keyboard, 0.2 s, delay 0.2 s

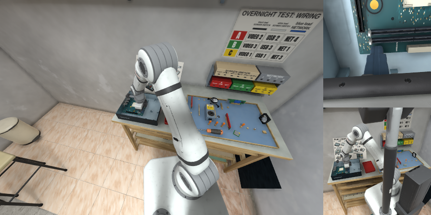R -147 654 514, 0 100 0, 19 0 98, 0. Base. Camera 1536, 0 76 65, 100 0 0

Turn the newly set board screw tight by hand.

> e24
